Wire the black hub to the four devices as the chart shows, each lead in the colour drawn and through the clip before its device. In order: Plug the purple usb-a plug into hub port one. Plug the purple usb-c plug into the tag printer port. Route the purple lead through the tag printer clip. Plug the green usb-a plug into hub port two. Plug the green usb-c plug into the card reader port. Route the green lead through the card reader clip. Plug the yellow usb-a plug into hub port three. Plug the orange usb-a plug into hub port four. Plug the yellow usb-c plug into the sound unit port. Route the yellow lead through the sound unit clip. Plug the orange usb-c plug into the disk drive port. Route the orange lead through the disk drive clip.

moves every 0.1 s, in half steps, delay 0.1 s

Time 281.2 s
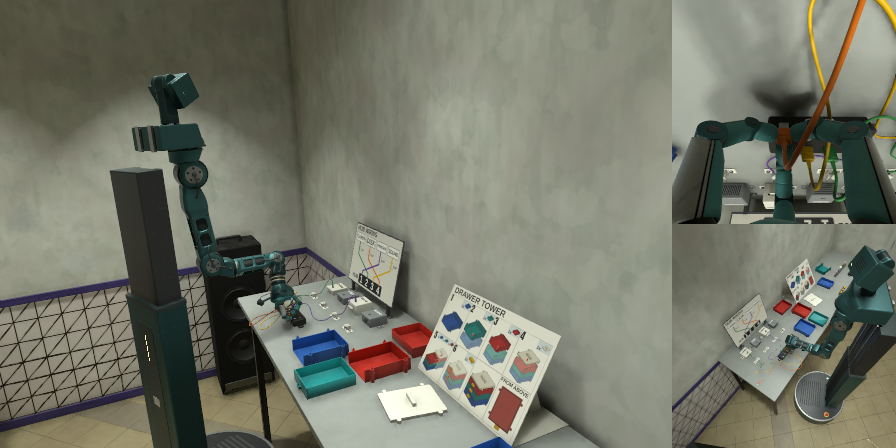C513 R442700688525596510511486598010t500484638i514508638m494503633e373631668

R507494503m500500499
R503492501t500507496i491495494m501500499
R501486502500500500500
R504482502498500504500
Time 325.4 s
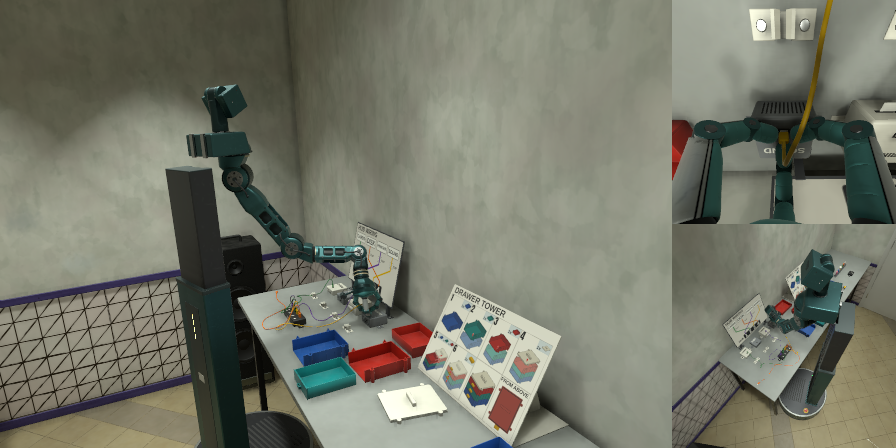C513 R522698681515599506513492599012t500483635i515509635m493504631e451626695

Rm498501501
Ri500500501m495503503
Rt500499501m494504504
Ri501501501m494503504
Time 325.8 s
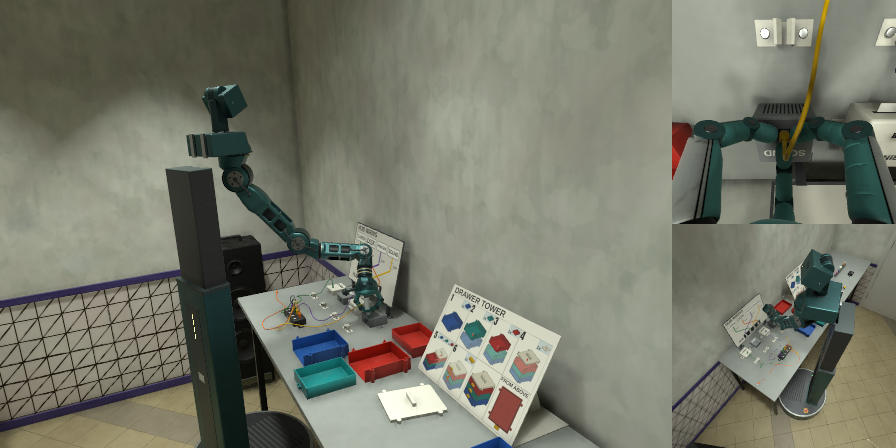C513 R522698681508600503514496599013t500483635i514508635m491505632e455622696

hold
Ri501500501
Rt500503500i499499501m501499501
Rt500505500i497498501m503498501
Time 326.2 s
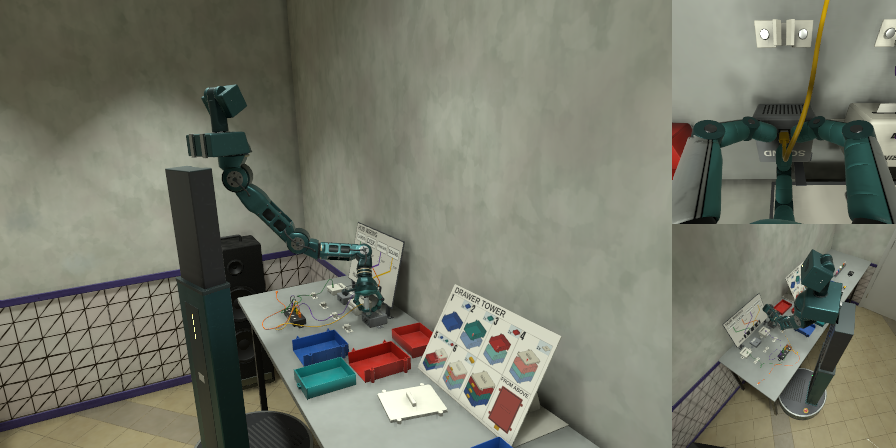C513 R522698681508600503514495599018t500482636i515509636m486508635e455622696

R500500500500502500500t500505500i496498500
Rt500504500i496497500m504498500
Rt500499500i499500500m501500500
Rt500504496i492496494m507496495
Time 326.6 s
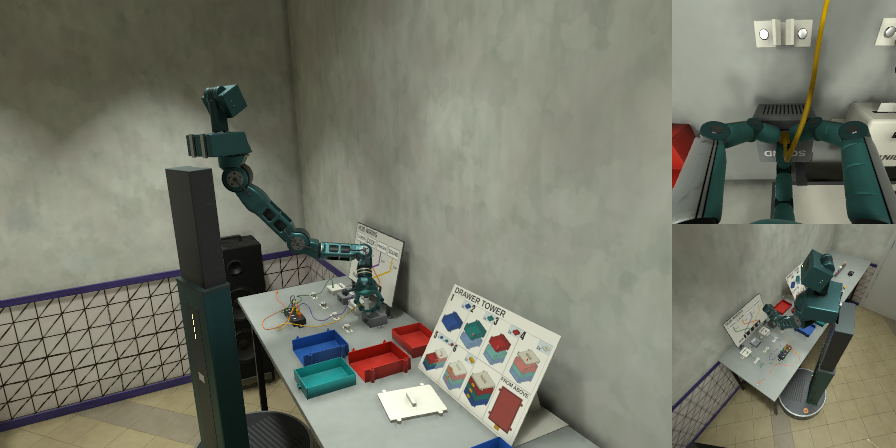C513 R522698681509600503515495599011t500487637i513507637m488507636e456622696

Rt500510492i485492487m513493488
Rt500515489i481489483m517490484
R501502502t500511493i486492488m511494491
R501506502t500510493i486492489m510494492
